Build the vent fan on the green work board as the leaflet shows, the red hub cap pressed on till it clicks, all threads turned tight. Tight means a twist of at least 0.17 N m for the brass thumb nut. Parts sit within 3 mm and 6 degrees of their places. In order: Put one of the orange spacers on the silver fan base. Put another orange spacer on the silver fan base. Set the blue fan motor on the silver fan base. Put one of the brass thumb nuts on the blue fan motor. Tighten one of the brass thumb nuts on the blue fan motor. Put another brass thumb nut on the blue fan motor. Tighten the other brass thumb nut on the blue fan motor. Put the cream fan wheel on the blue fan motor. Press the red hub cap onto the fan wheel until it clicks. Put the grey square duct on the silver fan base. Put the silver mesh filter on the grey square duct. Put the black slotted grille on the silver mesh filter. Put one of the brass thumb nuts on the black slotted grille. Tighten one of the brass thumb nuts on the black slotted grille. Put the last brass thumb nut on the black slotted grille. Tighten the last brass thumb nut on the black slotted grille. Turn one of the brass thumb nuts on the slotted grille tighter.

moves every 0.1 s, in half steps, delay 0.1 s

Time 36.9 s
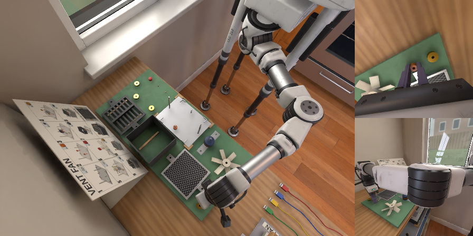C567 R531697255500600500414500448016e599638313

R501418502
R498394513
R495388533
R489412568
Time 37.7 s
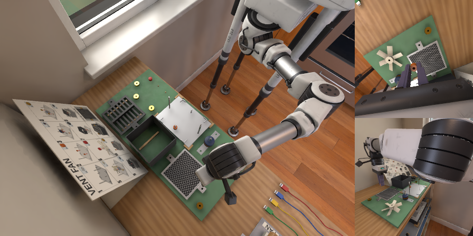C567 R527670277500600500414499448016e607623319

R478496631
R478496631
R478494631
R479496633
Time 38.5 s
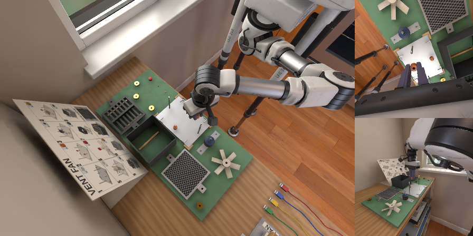C567 R519668329500600500414500448016e607615322

R490580559
R495588526
R496570509
R498548501
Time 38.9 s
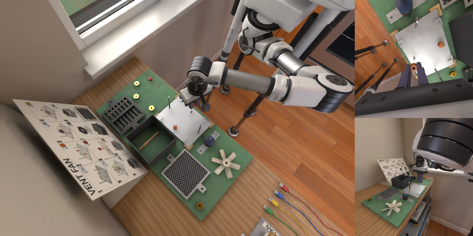C567 R517682340500600501414501448016e604619319

R500532500
R500516500
hold
hold
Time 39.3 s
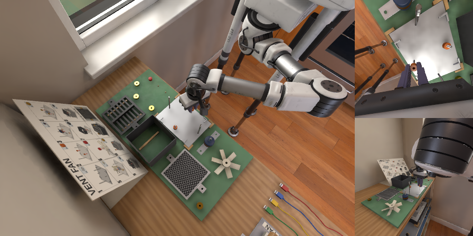C567 R517688340500600501414500448016e604621318

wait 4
R500506500
R500512500
R500516500
R500514500
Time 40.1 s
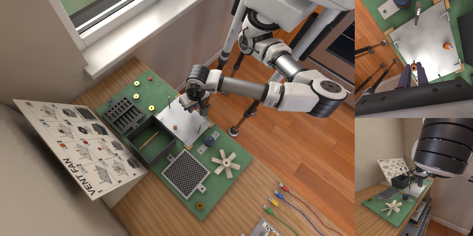C567 R517689340500600501414501448016e604622318

hold
hold
R500500500
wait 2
R500508500
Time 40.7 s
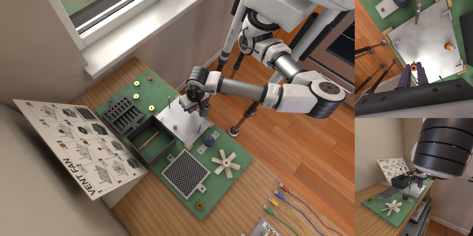C567 R517691340500600501414500448016e604622318

R500514500
R500524500
R500526500
R500524500
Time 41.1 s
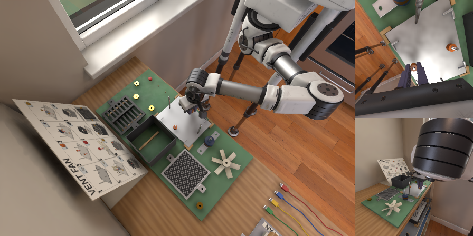C567 R517695340500600501414501448016e603624317

R498514501
R498506501
R500502500
hold
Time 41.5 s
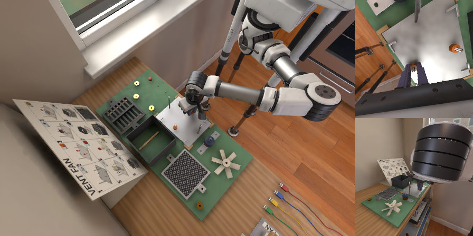C567 R517697340500600501414500448016e603625317

hold
R500500500500500500510
hold
hold
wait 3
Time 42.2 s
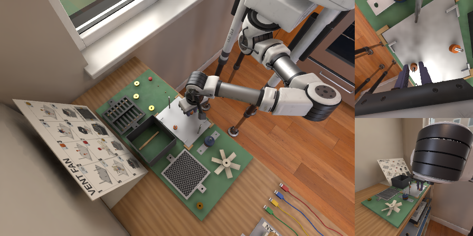C567 R517697340500600501414500448026e603625317

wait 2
R500488500
R500472500
R500442500
R502416499
R505392490500498500500
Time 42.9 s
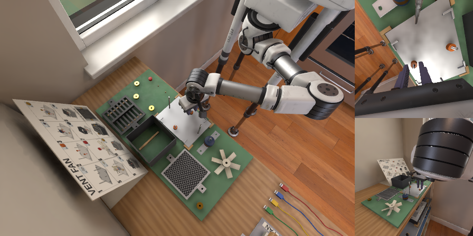C567 R517689340500600501414500448026e604621318

R514386475500494500532
R531410441500488500500
R548444409500480500500
R558474387502476499500
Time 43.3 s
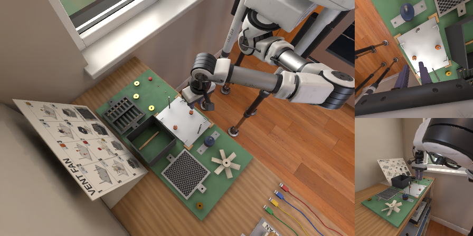C567 R521669332500600500417500444026e612615323

R560492384502474499500
R554518394500476500500
R546540414499480498500
R528554446498488499500
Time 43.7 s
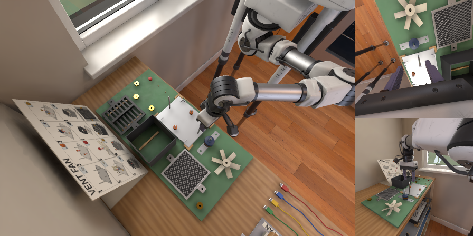C567 R532669311499600501428500430058e621620326

R510558478
R501548498
R501534502
R500516500
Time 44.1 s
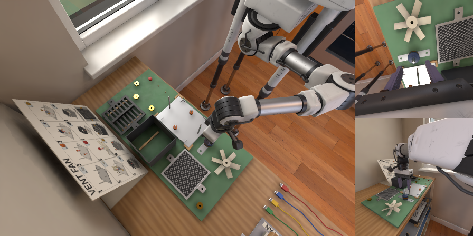C567 R534679306500600501431500428058e622624325

hold
hold
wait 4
R500510500
R501522502
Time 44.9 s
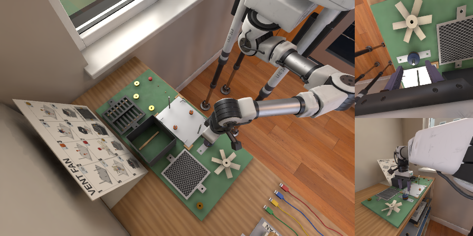C567 R534681306500600500431500428058e622625325

R501536502
R500546500500502500500
R500552500
R500550500
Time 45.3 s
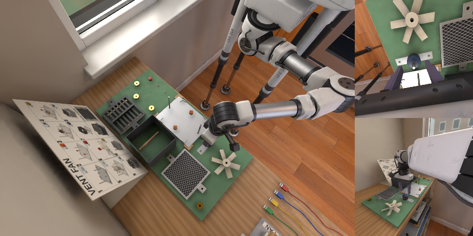C567 R534689306500600500430500428058e623629324

R500540500
R500530500
R500516500
hold
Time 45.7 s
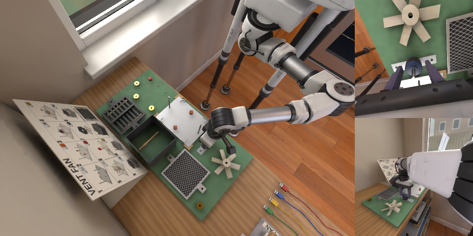C567 R534696306500600500430500429058e623632324

hold
R500498500500500500460
R500500500500500500460
R500500500500500500460
hold
R500500500500500500460
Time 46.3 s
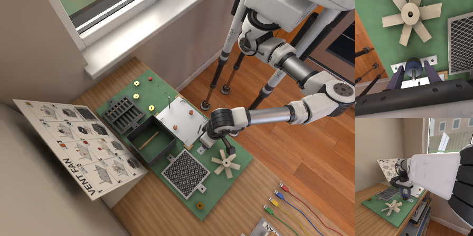C567 R535696306500600500430500429042e623632324

R500500500500500500490
R500500500500500500490
R500500500500500500490
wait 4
R500488500
R500472500
R500444500
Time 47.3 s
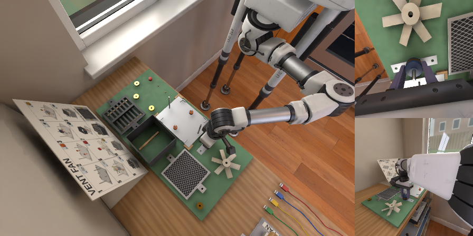C567 R534695306500600500430500429041e623631324

R500418500
R500392500
R497380503
R480384518
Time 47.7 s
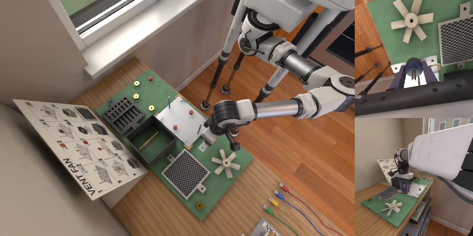C567 R535678306500600500430500429041e622622326

R459402539502500499500
R433448561e445454491
R416492577e429488473
R408522585501500502500e419518459
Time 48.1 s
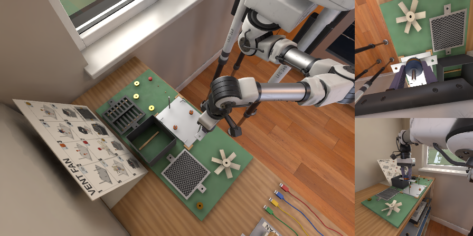C567 R525662315500600501430501428041e612613324

R410534583
R431560562
R457582540
R482584518
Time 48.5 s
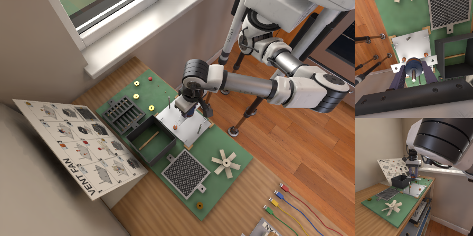C567 R509672330499600501430500428041e598618318

R495566506
R500544500
R500528500
R500514500
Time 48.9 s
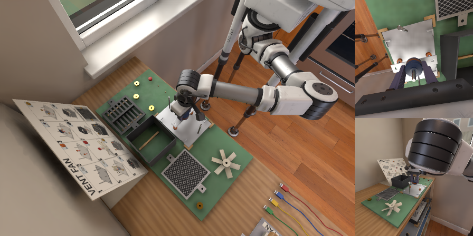C567 R508684331499600501430500428041e597623316

hold
hold
hold
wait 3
R501504498
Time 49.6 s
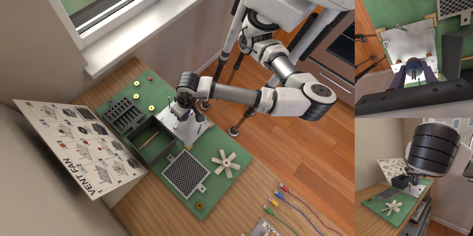C567 R508685331499600501430500428041e597623316

R503510497
R504514499
R500514500
hold
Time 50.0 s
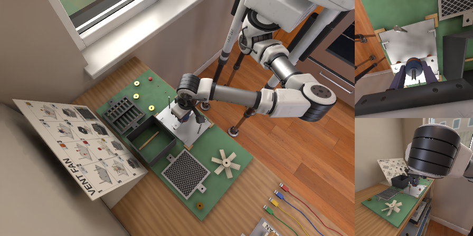C567 R508688331499600501430500428041e598624316

R500504500
hold
hold
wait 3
R500506500
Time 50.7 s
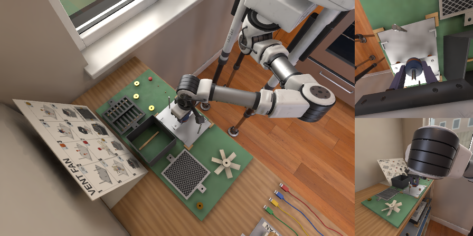C567 R508688331499600501430500428041e597624316

R500514500
R500518500
R500514500
hold
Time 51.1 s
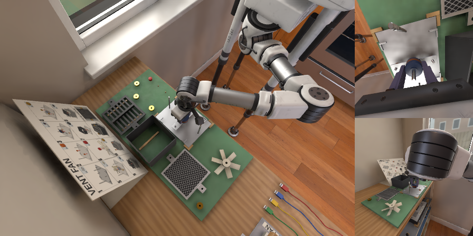C567 R508691331499600501430500428041e597626315

hold
hold
R500502500500500500510
hold
hold
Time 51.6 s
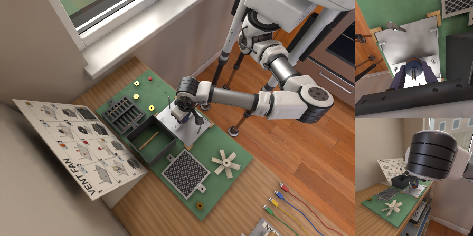C567 R508691331499600501430500428050e597626315

hold
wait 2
R500488500
R500472500
R502442499
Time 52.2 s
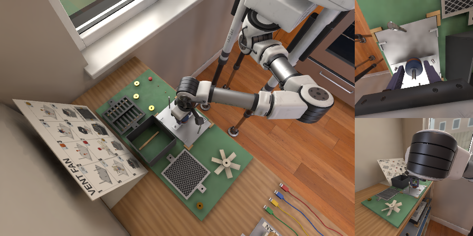C567 R508689331499600501430500428051e597625315

R498418501500498500500
R482398509500486500500
R461398522500472500485e454456507
R426432540502448499500e415482494
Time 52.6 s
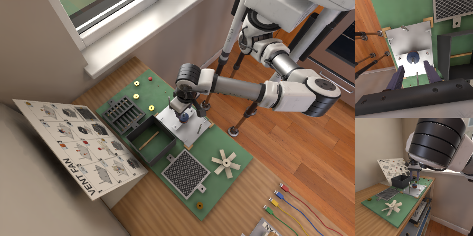C567 R505671333499600501437500422051e594616318

R399474555501428498500e385492490
R385506563501416498500e367504493
R381514564500412500500e368500505
R383518564498412501500e370508513
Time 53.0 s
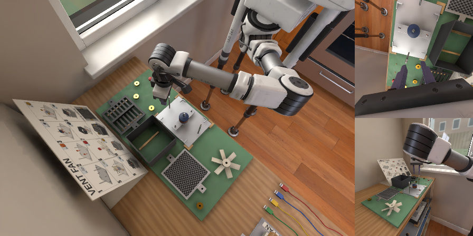C567 R483669344500600501486501401036e569616317

R383518564498412501500e369514522
R384524565500414500500e374514531
R388534560501418502500e385506540
R415562546498438501500e413514532
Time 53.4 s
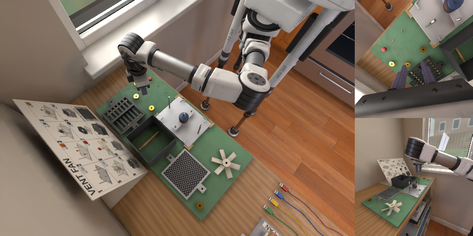C567 R461673357500600501544501410036e544617323

R448588528498462501500
R476592509501482502500
R492574500
R500550500
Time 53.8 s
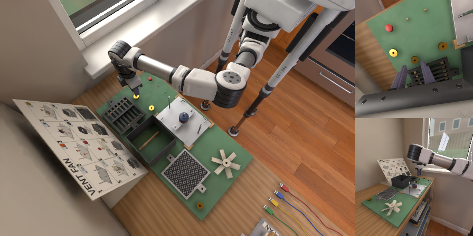C567 R454689360500600500559500420036e536624325

R502532499
R500518500
hold
hold
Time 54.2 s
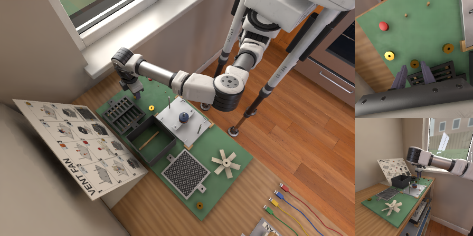C567 R454694360499600500559501419036e536626324

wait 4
R501510498
R501520496
R501528496
R499526498
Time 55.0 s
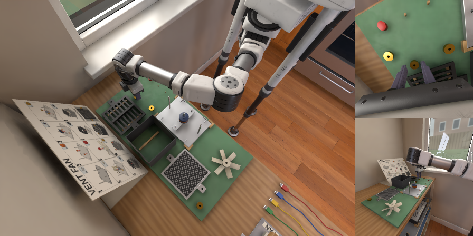C567 R454696360499600500559501419036e536627324

R500516500
R500506500
hold
R499500498498500501464
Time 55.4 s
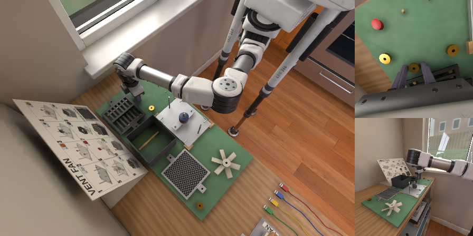C567 R454699360499600500559501419036e536628323

hold
R500500500500500500500
hold
hold
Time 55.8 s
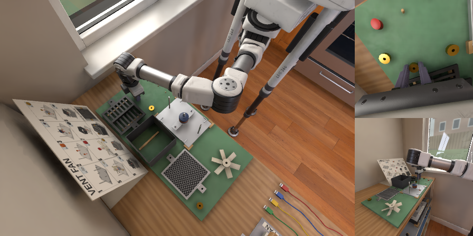C567 R454699360499600500559500419024e536628323

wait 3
R500488500
R502474499500498500500
R510450491500488500500
R522436481500474500500
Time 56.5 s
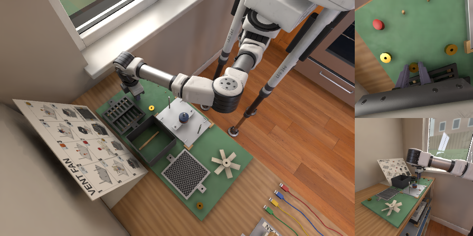C567 R454696359499600500560501420024e537626324

R545438462499446498500
R565454445499420498500
R579476435501404498500e589488470
R582488432502400499500e593504469
